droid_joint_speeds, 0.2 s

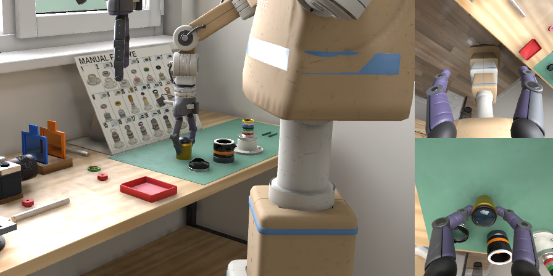R joints 6 78 -38 80 -56 -6 -156, 217 -592 31, 0 0 -100, -51 -86 -1, 37, tips 0 -27 145, 0 27 146. L joints 124 -13 -104 79 -74 36 -87, 347 -13 351, 0 0 -100, 0 -100 0, 126, tips 0 75 146, 0 -74 147. Torso joints 575. Base. Camera 260 1179 546, -6 -96 -26, -100 5 3

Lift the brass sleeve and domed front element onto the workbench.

[0.00, -0.01, -0.01, -0.01, 0.00, 0.00, -0.01, 0.68, 0.000, -0.059, 0.013, 0.000, 0.086, 0.021, 0.00, -0.01, 0.00, -0.01, 0.00, 0.01, 0.00, 0.00, 0.000, 0.000, 0.000, 0.000, 0.000, 0.000, 0.000, 0.000, 0.000, 0.00]
